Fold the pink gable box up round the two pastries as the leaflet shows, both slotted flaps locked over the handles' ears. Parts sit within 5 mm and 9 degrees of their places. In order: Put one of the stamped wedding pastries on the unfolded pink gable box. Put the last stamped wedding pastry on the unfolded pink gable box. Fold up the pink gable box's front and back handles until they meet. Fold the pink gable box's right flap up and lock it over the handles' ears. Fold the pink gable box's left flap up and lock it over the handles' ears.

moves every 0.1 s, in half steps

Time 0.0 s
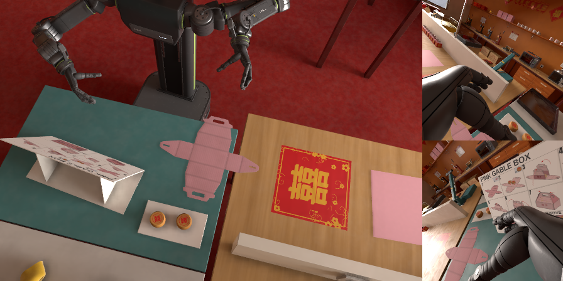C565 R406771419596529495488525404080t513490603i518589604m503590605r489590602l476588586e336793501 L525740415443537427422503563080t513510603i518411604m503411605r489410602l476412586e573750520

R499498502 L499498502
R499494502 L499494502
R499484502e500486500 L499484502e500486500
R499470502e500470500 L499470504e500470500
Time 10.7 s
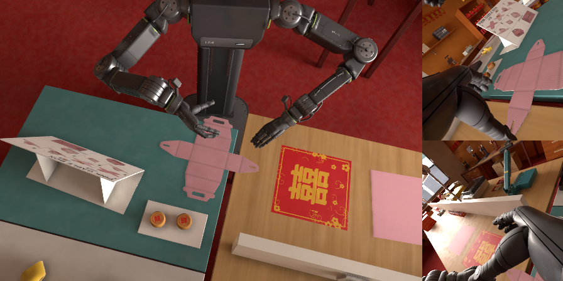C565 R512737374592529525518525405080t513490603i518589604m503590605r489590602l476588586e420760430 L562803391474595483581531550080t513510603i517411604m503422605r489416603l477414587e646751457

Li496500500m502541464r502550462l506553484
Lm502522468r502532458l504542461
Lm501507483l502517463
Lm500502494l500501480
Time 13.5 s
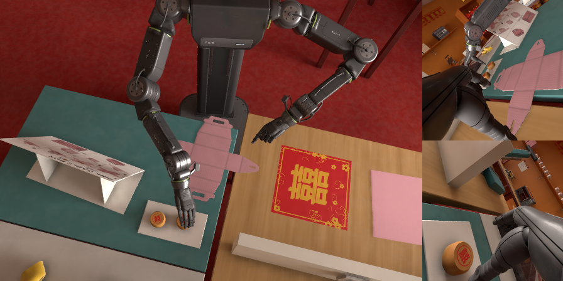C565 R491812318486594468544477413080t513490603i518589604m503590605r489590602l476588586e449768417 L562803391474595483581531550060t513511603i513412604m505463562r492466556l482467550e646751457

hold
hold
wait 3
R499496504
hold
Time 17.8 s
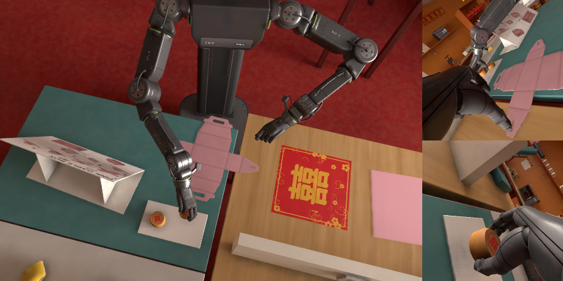C565 R494819324487594469546478414046t514509605i520568605m505568605r492534548l482534544e450772419 L562803391474595483581531550030t513491607i513434592m505463562r492466556l482467550e646751457

R548492614500492500500e446532546 Lt499504489i500503499
R553500618500490500500 Lt499500488
R553504620500490500500 Lt500492491
R553504620502490498500 Lt500497500i501504499
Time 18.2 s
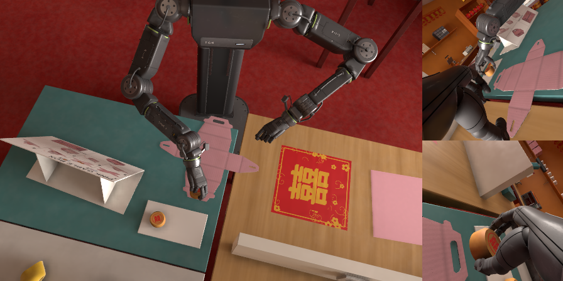C565 R503819344489594468550477417045t514510605i520567605m505568605r491535548l482535543e441778427 L562803391474595483581531550027t513489592i513435591m505463562r492466556l482467550e646751457

R553504622502490498500 Lt499502500i500501500
R553504620502492500500 Lt500498498
R553504620502492500500t500513498i500492499m500494499r500501499e493530535 Lt500499497
R553504620502492500500e497528533 Lt500496497
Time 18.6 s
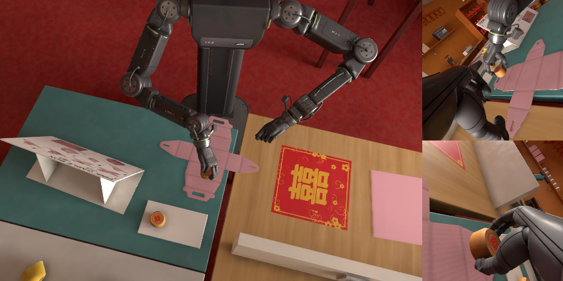C565 R512820364491594468554477419044t513510605i520567605m505567605r491536547l482535543e438784435 L562803391474595483581531550026t513489591i513436591m505463562r492466556l482467550e646751457

R551506620502490500500 Lt500497499
R550508614500490500500 Lt500492499i501506499m500500499r500500499l501500499
R536520586 Lt500499500i500499500m501500500r500500499l501500500
R521534552 Li500498500m500500501r500500501
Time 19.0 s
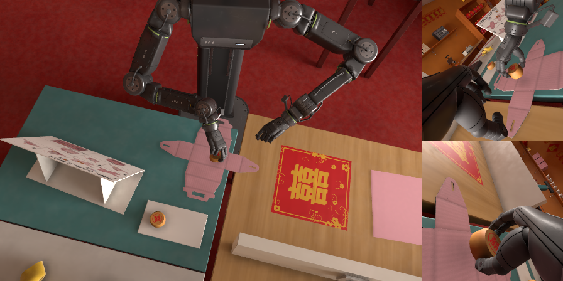C565 R520822381492594467558477422043t513510604i520566605m506567605r491536547l482535543e439790441 L562803391474595483581531550021t513484590i514438591m505463562r492466555l482467550e646751457

R509532521 Lt500502500m500500501r500500501
hold
hold
hold
hold
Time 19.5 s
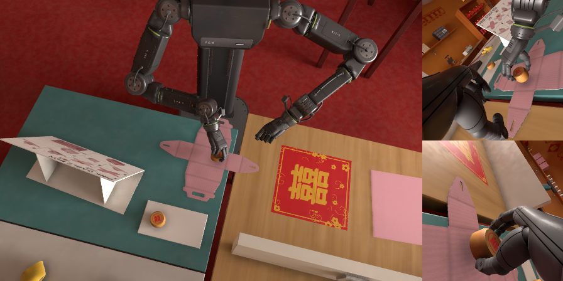C565 R521826382492594467558478422043t513511604i520566605m505567605r491536547l482535543e440792443 L562803391474595483581531550023t513485590i514436591m505463563r492466556l482467550e646751457

R497512505
R497524505
R497530505
R498526502t501509500i499495500m500496500
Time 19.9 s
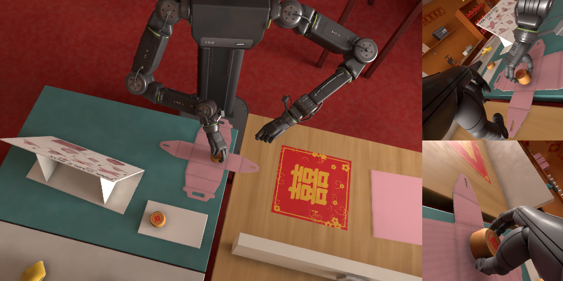C565 R520830383492594467558478422043t513511604i520566605m506567605r491536547l482535543e440792444 L562803391474595483581531550023t513485590i514436591m505463563r492466556l482467550e646751457

R498518502t500503500i500498500m500499500
Rt500499500i500501500m500501500
Rt500499500i500502500m500502500
Rt500499500i500502500m500502500
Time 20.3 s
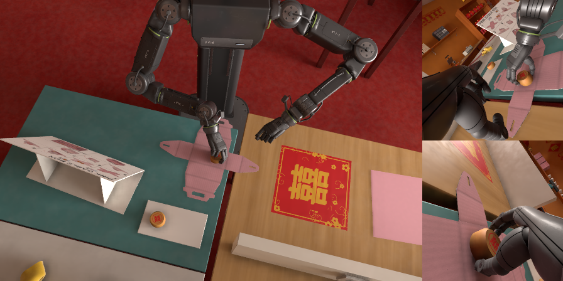C565 R520831383492594467558478422046t513509604i520568605m506568605r491536547l482535543e440793445 L562803391474595483581531550023t513485590i514436591m505463563r492466556l482467550e646751457

Rt500498500i500502500m500502500
Rt500495500i500506500m500505500r500499501l500500501
Rt500489500i500510500m500510500l500500502
Rt500487499m500508500r500499505l500499503
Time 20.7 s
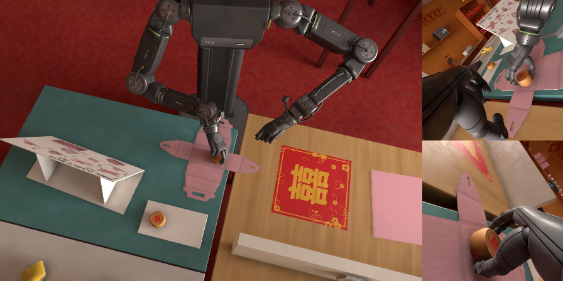C565 R521831383492594467558478422059t512504605i520576605m506576605r491535548l481535544e440793445 L562803391474595483581531550023t513485590i514436591m505463563r492466556l482467550e646751457

Rt501488499r500499504l501498505
R498502502t501490499l500499503
Rr500499503
Rt502494499l500500501
Rt503496499r500499502
Rt503497499r500500502l501500501
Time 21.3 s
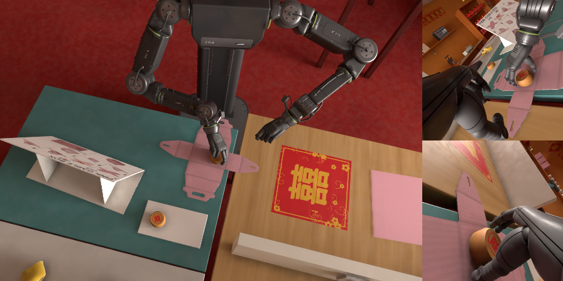C565 R521831383492594468558478422069t511497604i520579605m506579605r492533554l482533548e441793445 L562803391474595483581531550023t513485590i514436591m505463563r492466556l482467550e646751457

Rt503498500l501500501
Rt504498500
Rt504499500
Rt504499500l500499501
Rt504500500
R498498502
R498478502t505501500
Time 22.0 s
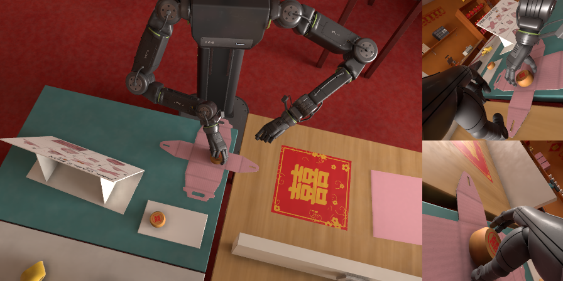C565 R520831383492594468558478422069t513497604i520579605m506579605r492533555l482532550e440793445 L562803391474595483581531550023t513485590i514436591m505463563r492466556l482467550e646751457

R496454499t505499500i500502500m500502500e491484481
R483432480500502500500t500500501
R464426457502504502500t497500500
R442444431503506504500t497501500
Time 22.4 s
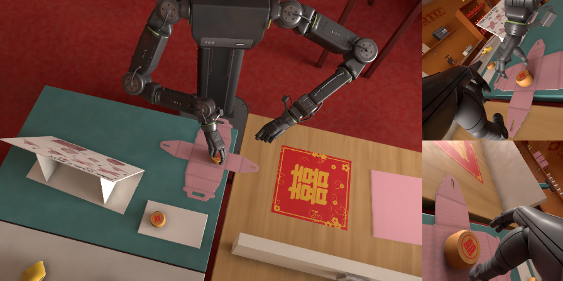C565 R517820378491594468557479421070t514497605i520580605m506580605r492533555l482532550e438789441 L562803391474595483581531550023t513485590i514436591m505463563r492466556l482467550e646751457

R425466412503506504500
R417486400503508504500
R413492395503508504500
R413494395503508506500
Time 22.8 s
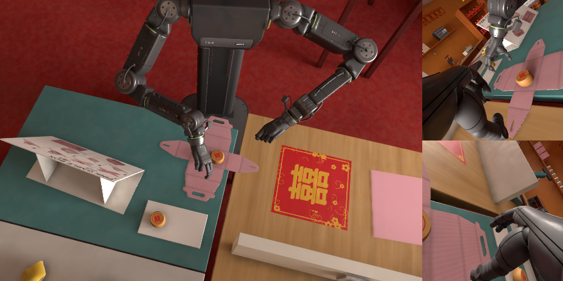C565 R503818361487595471554482418070t513498604i520580605m506580605r492533555l482532550e433782436 L562803391474595483581531550023t513485590i514436591m505463563r492466556l482467550e646751457

R411494395503508506500
R413492397503510506500e497458464
R413492397503510504500
R413494397503510504500
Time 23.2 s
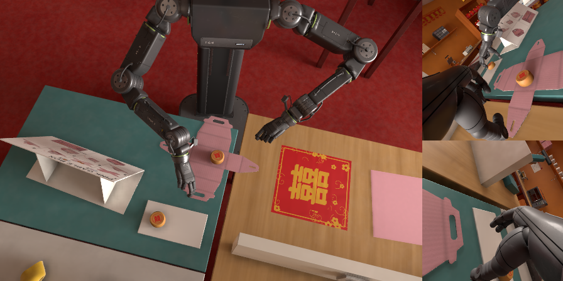C565 R488817343483595474550486415070t513498604i520580605m506581605r492533555l482532550e432775430 L562803391474595483581531550023t513485590i514436591m505463563r492466556l482467550e646751457

R413494395503508506500
R415494397503508506500
R417494399501508506500
R430494415501508504500
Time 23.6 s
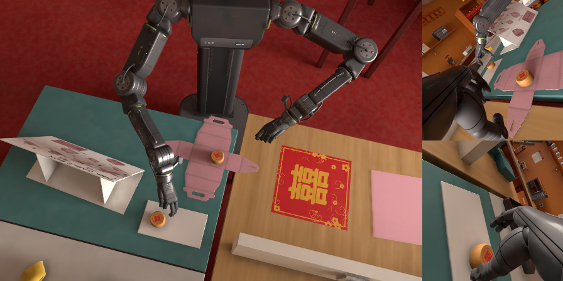C565 R473816325479595477547489412070t513498604i520580605m506581605r492533555l482532550e437769423 L562803391474595483581531550023t513485590i514436591m505463563r492466556l482467550e646751457

R444494435501506504500
R466496462
R484498484
hold
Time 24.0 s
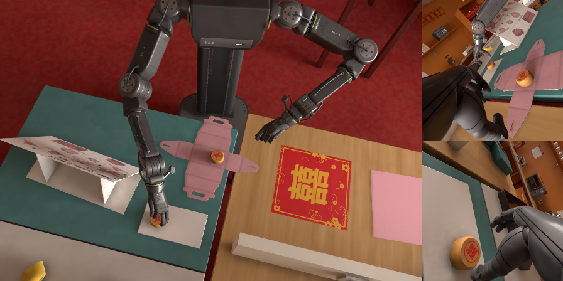C565 R467816318478595478545490411070t513498604i520580605m506581605r492533555l482532550e442765418 L562803391474595483581531550023t513485590i514436591m505463563r492466556l482467550e646751457

hold
hold
hold
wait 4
R498510502
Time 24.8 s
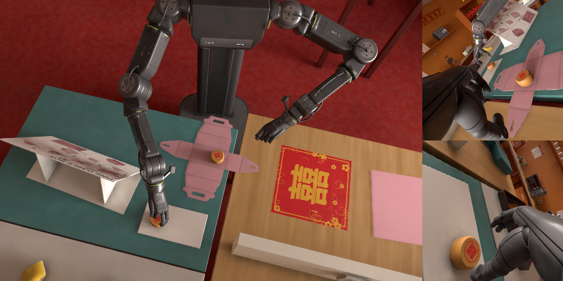C565 R467816318477595478545490411070t513498604i520580605m506581605r492533555l482532550e442765418 L562803391474595483581531550023t513485590i514436591m505463563r492466556l482467550e646751457

R496524499
R494542497
R491552495
R491554495
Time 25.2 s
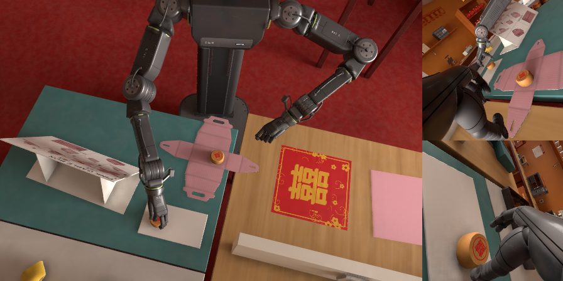C565 R466824317478595478545490411070t513498604i520580605m506581605r492533555l482532550e446767417 L562803391474595483581531550023t513485590i514436591m505463563r492466556l482467550e646751457

R494548497t500504500i500497500m500497500
R494540497t500509500i500491500m500491500
R496530499t500513500i500487500m500488500
R498518500t499512500i500488500m500488500
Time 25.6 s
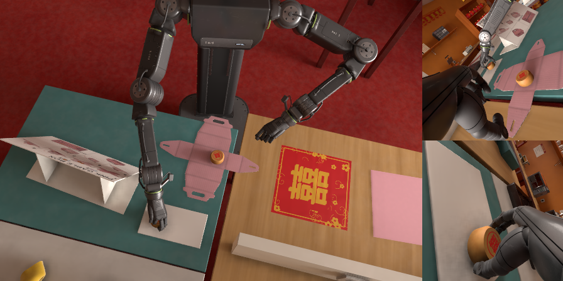C565 R465831316478595478545490411053t513506604i520572605m506572605r492533555l482532550e453768416 L562803391474595483581531550023t513485590i514436591m505463563r492466556l482467550e646751457

R498508502t500504500i499499500m500499500
Rt501509500i499498500m500499500r500501498l500501498
R497504505t502513499i499497500m500497499r500500497l501500498
Rt501512500i500495500l501500498
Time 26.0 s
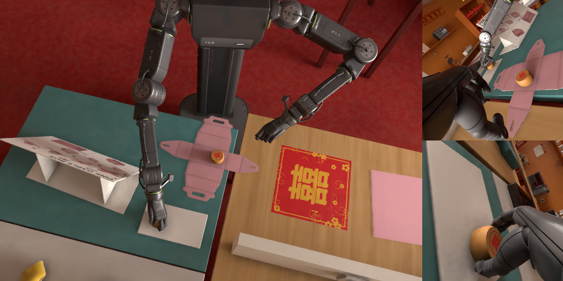C565 R465831315477595478545490411051t513508604i520572605m506571605r492534553l482533548e454768415 L562803391474595483581531550023t513485590i514436591m505463563r492466556l482467550e646751457

Rt501513499i500492500m499493499r500500498l501500498
Rr500500498l501500498
Rr500500498l500500498
Rr500500498l500500498
R499496504
R499478504t502511499m500495499r500500498l500501498
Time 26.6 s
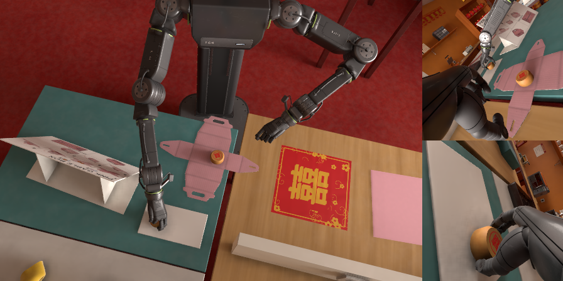C565 R465831316477595478545490411047t512510604i520569605m505569605r492533550l482533545e454768415 L562803391474595483581531550023t513485590i514436591m505463563r492466556l482467550e646751457

R501454508
R514434528t501513499i499492499m500494499r500501498
R528430559e408500537
R545450591
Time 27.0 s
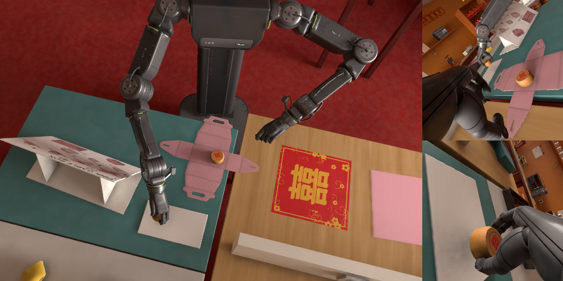C565 R468821321477595477545490411044t513511604i520568605m505568605r492534548l482534544e443768419 L562803391474595483581531550023t513485590i514436591m505463563r492466556l482467550e646751457

R556476611
R563494620
R566502622
R566502624
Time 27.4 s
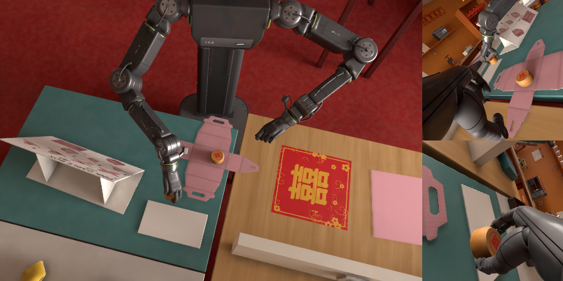C565 R479820341477595477545489411043t513511604i520568605m505568605r492534548l482534544e432772429 L562803391474595483581531550023t513485590i514436591m505463563r492466556l482467550e646751457

R566504624
R566502624e485528536
R564504622e490526532
R566504622e498528529
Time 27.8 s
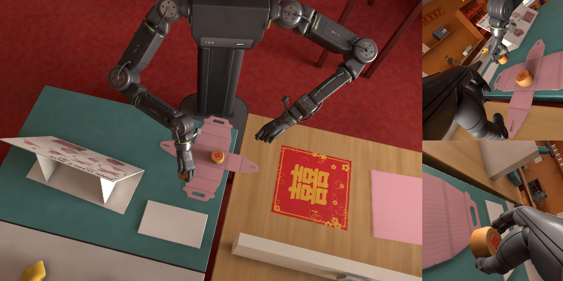C565 R490820362477595477545489411043t513512604i520567605m505567605r492534548l482534544e428778436 L562803391474595483581531550023t513485590i514436591m505463563r492466556l482467550e646751457

R566504624t499511499r500501499l500501499
R566504624
R561508617
R546522586
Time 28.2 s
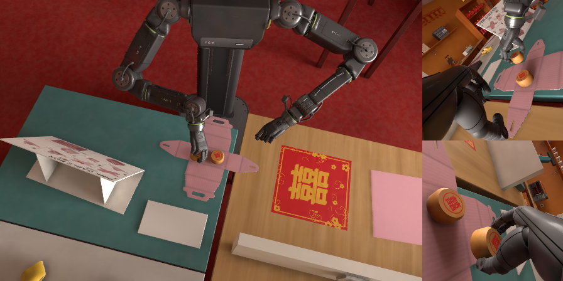C565 R500821380477595477545489411043t512512605i519567605m505567605r492535547l482535543e430784441 L562803391474595483581531550023t513485590i514436591m505463563r492466556l482467550e646751457

R528536553
R511532523
R503518510
hold
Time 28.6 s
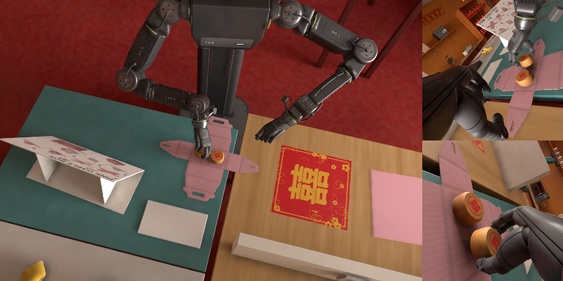C565 R503826386477595478545490411043t512512605i519567605m505567605r492535547l482535543e432787444 L562803391474595483581531550023t513485590i514436591m505463563r492466556l482467550e646751457

hold
hold
R498510502
R499522504
R499528504
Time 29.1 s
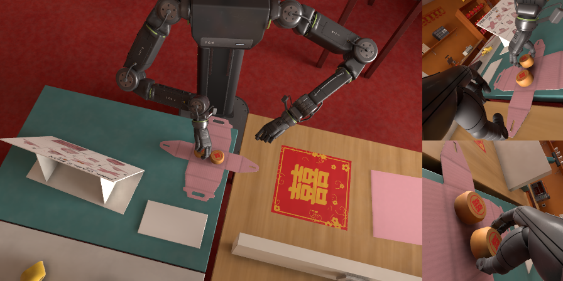C565 R504828386477595478545490411043t512512605i519567605m505567605r492535547l482535543e432788445 L562803391474595483581531550023t513485590i514436591m505463563r492466556l482467550e646751457

R499526504t501509499i500495500m500496500r500501500e503502504
R499518504t500503500i500498500m500499500
Rt500499500i500501500m500501500r500499500
Rt500499500i500501500m500501500r500499500
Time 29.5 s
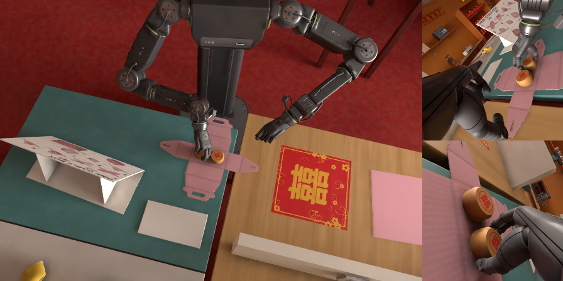C565 R503832386477595478545490411045t512510605i520568605m505568605r492535547l482535543e432788445 L562803391474595483581531550023t513485590i514436591m505463563r492466556l482467550e646751457

Rt500498500i500502500m500502500
Rt500498500i500502500m500502500
Rt500494500i500506500m500506500r500500501l500500501
Rt500490500i500510500m500510500r500500503l501498502
